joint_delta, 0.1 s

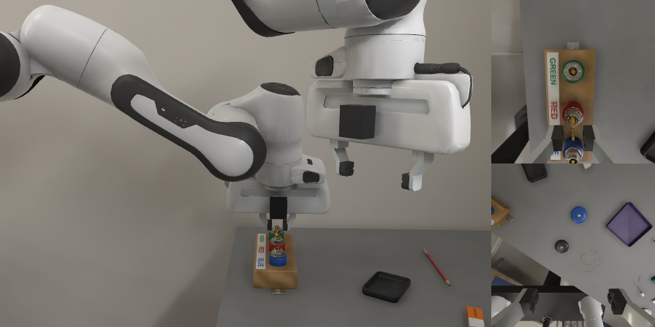R joints 8 5 5 105 0 70 13, 632 -227 271, 0 0 -100, 0 -100 0, 80. L joints 21 43 3 76 -19 58 82, 767 94 93, 17 19 -97, 75 -66 0, 22. Camera 186 -541 381, 61 77 -19, 79 -62 0

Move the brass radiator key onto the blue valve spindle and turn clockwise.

L499503499501500496500500
